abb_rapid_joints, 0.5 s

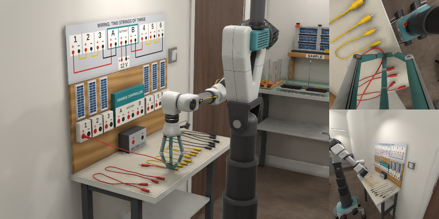R joints 36 31 -84 123 38 -94 -36, 328 -22 835, 0 1 -100, -56 83 1, 0, tips 0 -6 199, 6 3 199, -5 3 199. Torso joints 514. Base. Camera -625 1631 1631, 49 -83 -27, -86 -51 0
MoveAbsJ [35.5,31.2,-84.4,123.2,38.2,-94.1,-36.5], vmax, fine, tool0;
g_MoveTo 0.0;
Set_thumb [0.0,-6.1,198.8];
Set_index [6.1,3.2,198.8];
Set_middle [-4.8,3.3,199.0];
Set_torso [514.0];
Set_base [0.0,0.0,0.0];

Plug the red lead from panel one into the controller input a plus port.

g_MoveTo 25.8;
Set_thumb [0.0,-19.4,198.6];
Set_index [16.3,9.7,199.4];
Set_middle [-16.1,9.3,199.0];
